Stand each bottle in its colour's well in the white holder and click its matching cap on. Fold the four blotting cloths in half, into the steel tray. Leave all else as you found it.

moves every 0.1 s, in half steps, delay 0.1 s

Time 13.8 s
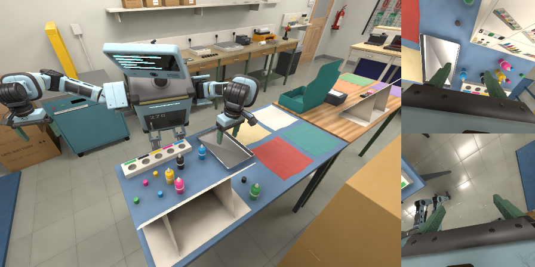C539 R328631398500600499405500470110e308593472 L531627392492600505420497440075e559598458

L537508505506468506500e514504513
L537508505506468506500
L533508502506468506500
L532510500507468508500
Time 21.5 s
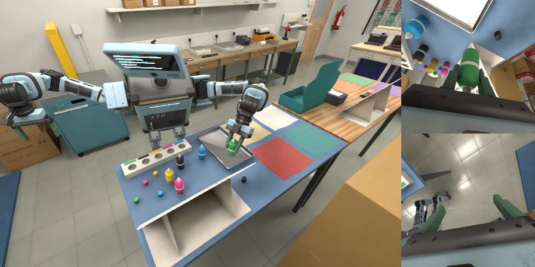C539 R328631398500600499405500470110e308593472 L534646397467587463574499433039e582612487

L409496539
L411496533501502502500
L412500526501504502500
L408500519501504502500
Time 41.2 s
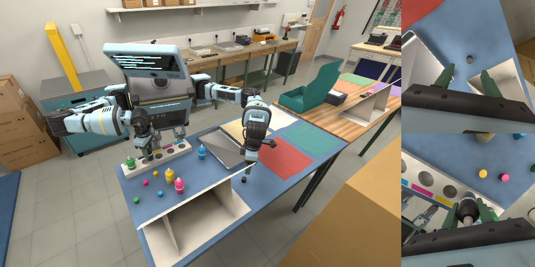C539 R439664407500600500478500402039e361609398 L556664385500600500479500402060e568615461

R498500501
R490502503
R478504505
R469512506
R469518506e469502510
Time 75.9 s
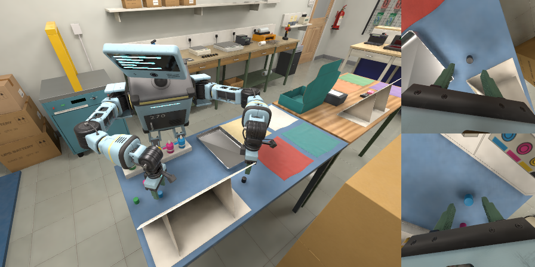C539 R458681364500600500478500402061e386621393 L556663385500600500479500402060e568615461

R500528500
hold
hold
hold
hold
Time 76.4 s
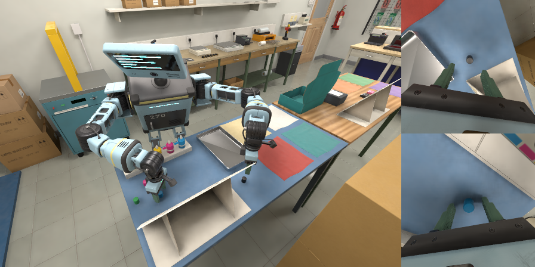C539 R458686364500600500478500402061e386624393 L556664385500600500479500402060e568615461

R500500500500500500460
R500500500500500500460
R500500500500500500460
R500500500500500500460
R500500500500500500468
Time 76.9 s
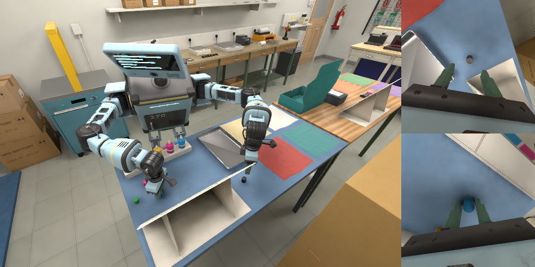C539 R458686364500600500478500402024e386624393 L556664385500600500479500402060e568615461

hold
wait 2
R500478500
R500454500
R500434500
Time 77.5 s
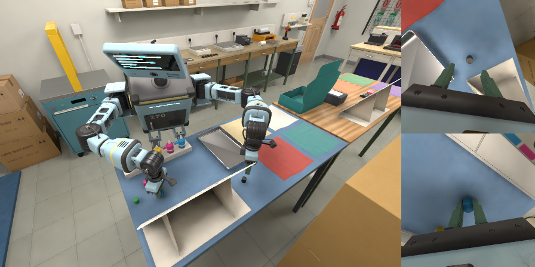C539 R458684364500600500478500402022e386624393 L556664385500600500479500402060e568615461

R501428506
R506430524e497458504
R511438544
R515444565
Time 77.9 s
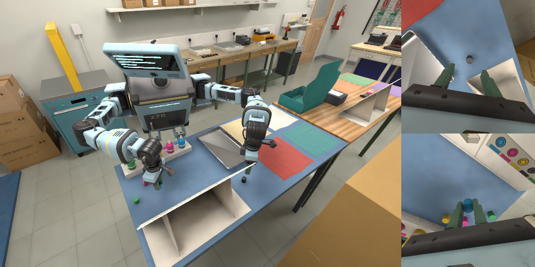C539 R459670366500600500478500402022e386616394 L556664385500600500479500402060e568615461

R519448581
R522460589
R523468590e508472507
R522476586
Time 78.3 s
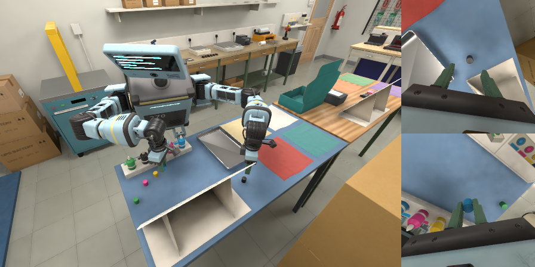C539 R463659382500600499478499402022e386610395 L556664385500600500479500402060e568615461

R520484582
R520488582
R520490582
R521492584e530480509
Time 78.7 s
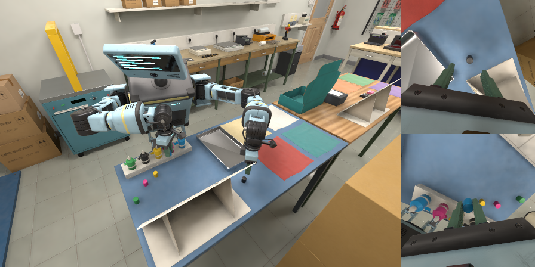C539 R467655401500600499478499402022e390606396 L556664385500600500479500402060e568615461

R520494585
R520496585
R521498584
R521506584
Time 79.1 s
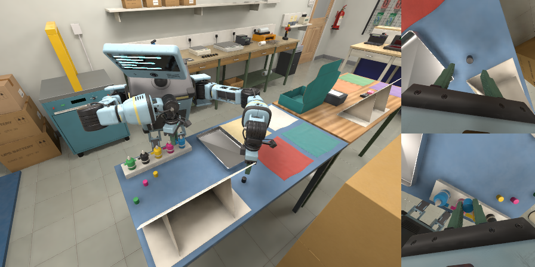C539 R472653420500600500478500402022e397602398 L556664385500600500479500402060e568615461

R519512581e547490515
R514514563500500500500e537490514
R510510543
R505506522
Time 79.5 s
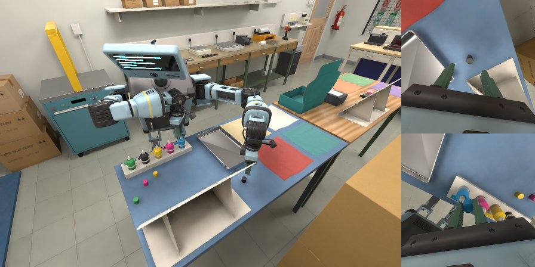C539 R476655436500600499478499402022e406599401 L556664385500600500479500402060e568615461

hold
hold
hold
R501502497
R503506496
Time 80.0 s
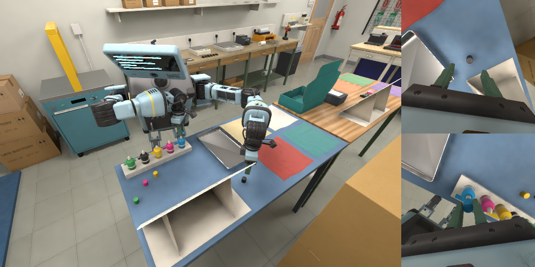C539 R476656439500600500478500402022e408600401 L556664385500600500478500402060e568615461

R503510496
R502510499
R500508500
R500508500
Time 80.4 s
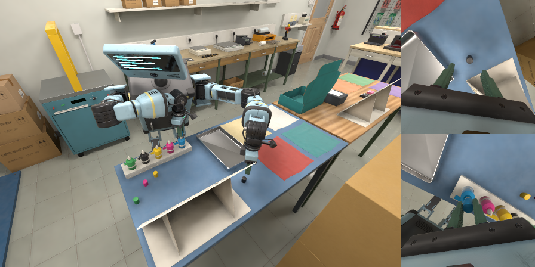C539 R477658439500600500478500402022e408601401 L556664385500600500479500402060e568615461

R500508500
R500510500
R500510500
R500510500
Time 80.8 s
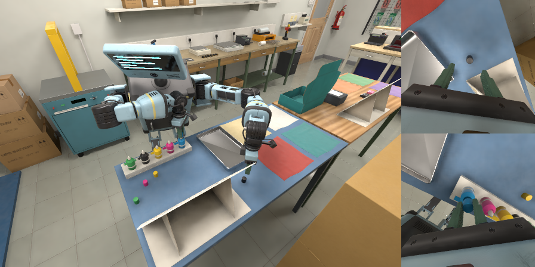C539 R477659439500600500478500402022e408602401 L556664385500600500479500402060e568615461

R500510500
R500510500
R500508500
R500508500
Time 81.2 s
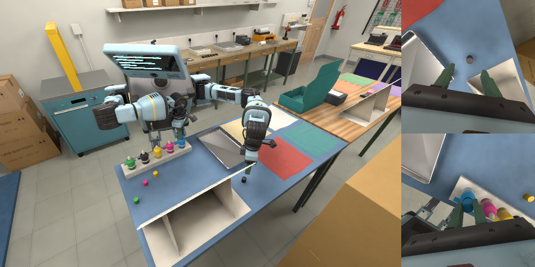C539 R477662439500600500478500402022e409603401 L556664385500600500479500402060e568615461

R500508500
R500510500
R500512500
R499514498
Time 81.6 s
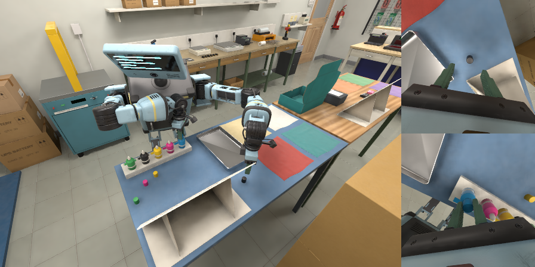C539 R477663439500600500478500402022e409603400 L556664385500600500479500402060e568615461

R501518497
R501522497
hold
R499522498
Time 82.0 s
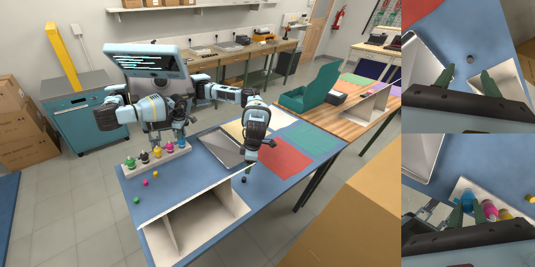C539 R477663439501600500478500402023e409604400 L556664385500600500479500402060e568615461

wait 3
R499510498
R499502498
R499496498
R500490500
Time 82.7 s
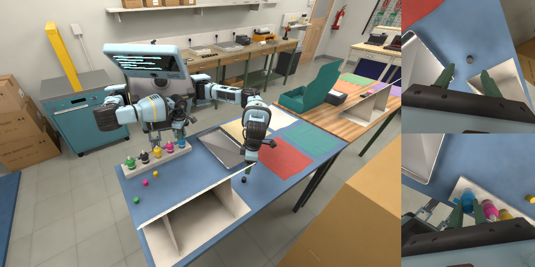C539 R477663439501600500478500402022e409604400 L556664385500600500479500402060e568615461

hold
hold
hold
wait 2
R500504500
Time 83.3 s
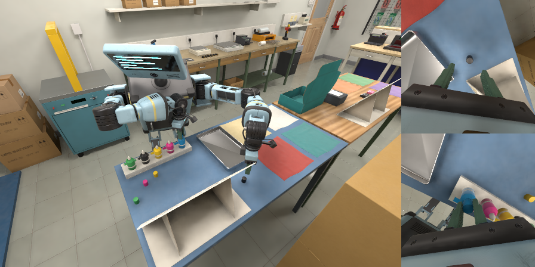C539 R477662439500600500478500402022e409603400 L556664385500600500479500402060e568615461

R500508500
R500506500
hold
hold
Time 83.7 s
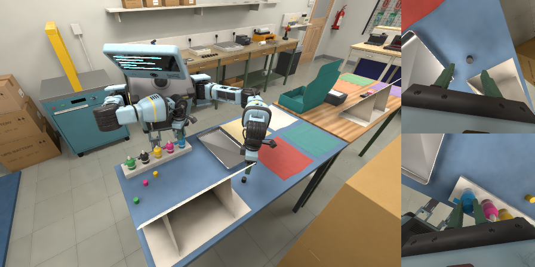C539 R477663439500600500478500402022e409604400 L556664385500600500479500402060e568615461

R500500500500500500524
hold
hold
hold
hold
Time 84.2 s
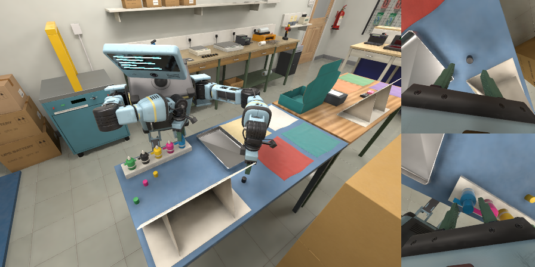C539 R477663439500600500478500402046e409604400 L556664385500600500479500402060e568615461

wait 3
R500478500e498482505
R497456495
R482452476
R467464452
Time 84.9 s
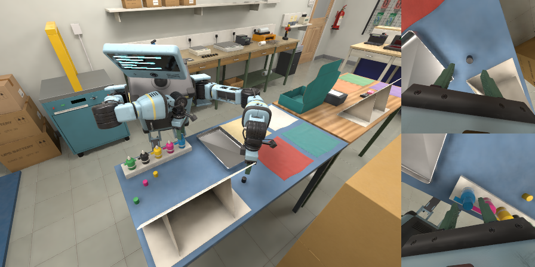C539 R477659438500600500478500402046e408601401 L556664385500600500479500402060e568615461

R456480433
R450496427
R449504425e429512487
R449506425e429510491
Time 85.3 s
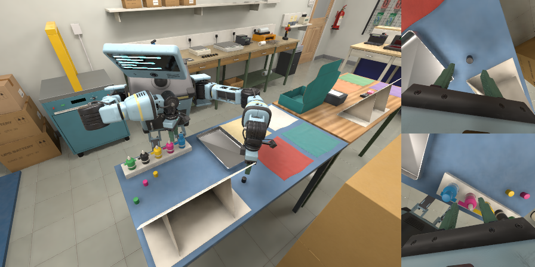C539 R468654425500600500478500402046e395602398 L556664385500600500479500402060e568615461

R449508425
R449512425
R451514424
R452514426
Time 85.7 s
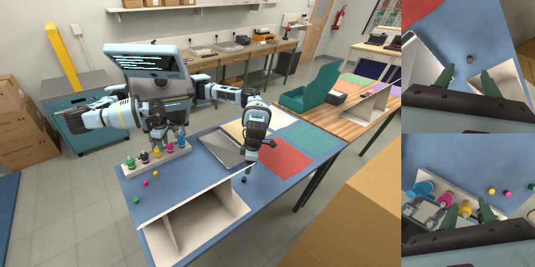C539 R457655409500600500478500402046e380605396 L556664385500600500479500402060e568615461

R454516429
R453520432
R454532429500500500500e456522504
R453544428e459524504
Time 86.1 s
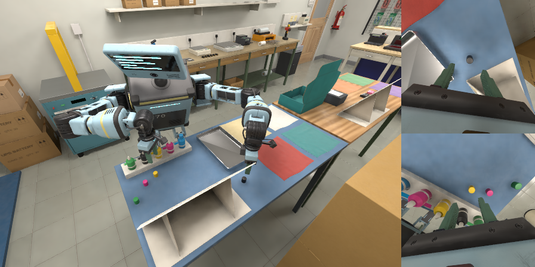C539 R447659393500600500478500402046e369610396 L556664385500600500479500402060e568615461

R459556438e465528503
R469564453
R484572475
R494578494
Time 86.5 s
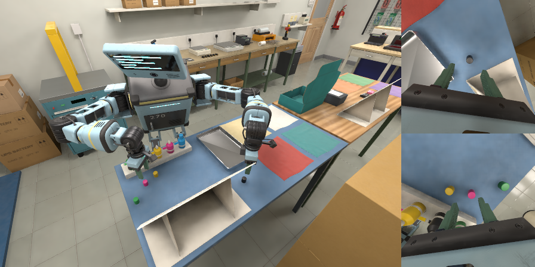C539 R438671379500600500478500402046e362617397 L556663385500600500479500402060e568615461

R500568500
R500548500
R500526500
hold
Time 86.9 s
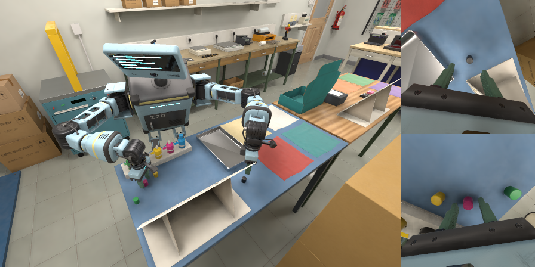C539 R437685379500600500478500402046e361624396 L556664385500600500479500402060e568615461

hold
hold
R500500500500500500460
R500500500500500500460
R500500500500500500462
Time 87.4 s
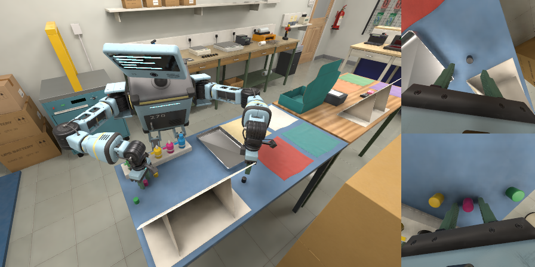C539 R437686379500600500478500402038e361625396 L556664385500600500479500402060e568615461

hold
hold
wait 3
R500478500e498484501
R500454500e503472501
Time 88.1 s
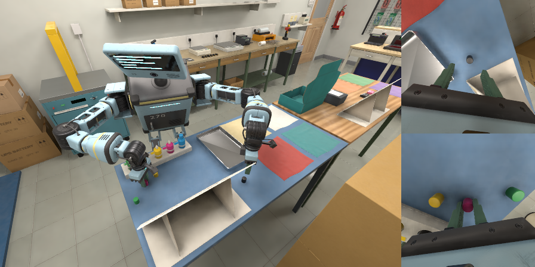C539 R437686379500600500478500402022e361625396 L556664385500600500479500402060e568615461

R500434500e499466503
R503426505e499464503
R509426520
R520430539
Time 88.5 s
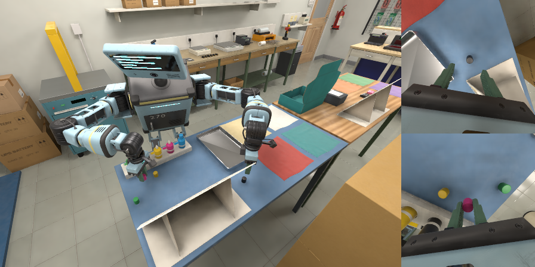C539 R437673379500600499478499402022e361618397 L556664385500600500479500402060e568615461

R529434557
R533444568
R535458572
R535472572e534472499
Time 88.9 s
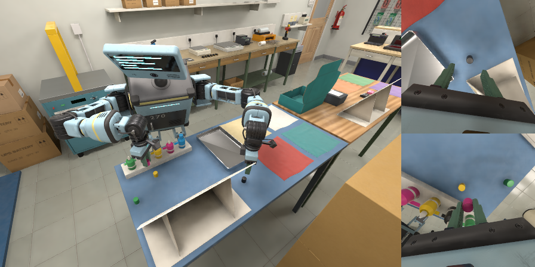C539 R443659390500600499478499402022e365611397 L556664385500600500479500402060e568615461

R536480574e537472500
R537484575
R538488577
R538494577
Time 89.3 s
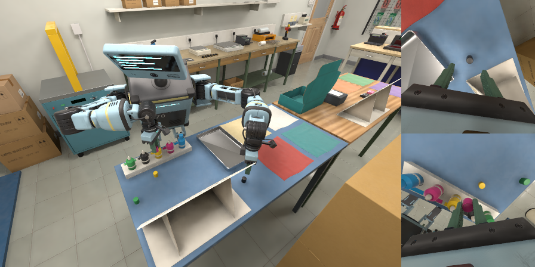C539 R451654407500600499478499402022e373605397 L556664385500600500479500402060e568615461

R538502577
R535510572
R527514558
R518512540e532490505
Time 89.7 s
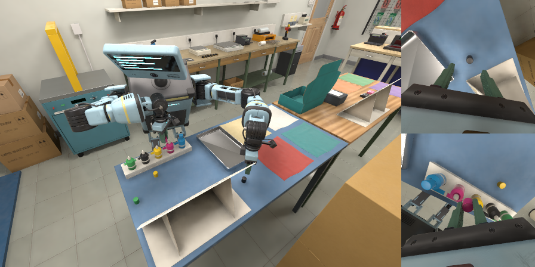C539 R459654423500600500478500402022e385602397 L556664385500600500479500402060e568615461

R509508520500500500500e515492503
hold
hold
hold
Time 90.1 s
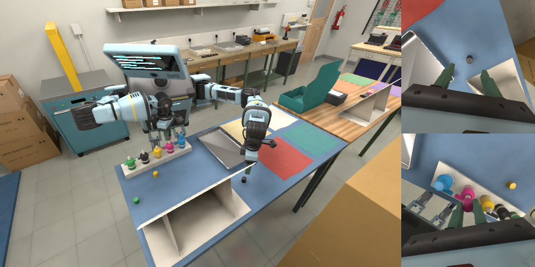C539 R461656429500600500478500402022e390601398 L556664385500600500479500402060e568615461

hold
R502504499
R502508499
R500510500
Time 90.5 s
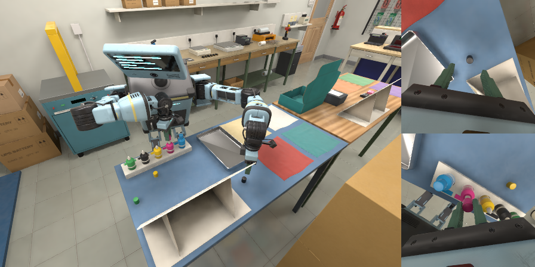C539 R461657429500600500478500402022e390601397 L556664385500600500479500402060e568615461

R500508500
R500508500
R500510500
R500510500
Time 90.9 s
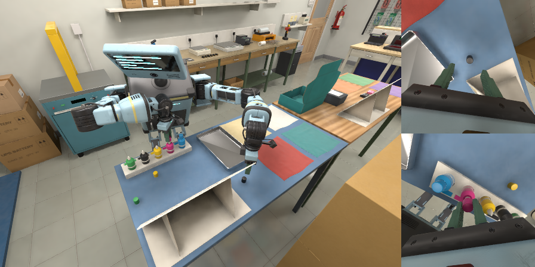C539 R461658429500600500478500402022e390602397 L556664385500600500479500402060e568615461

R500510500
R500508500
R500508500
R500510500
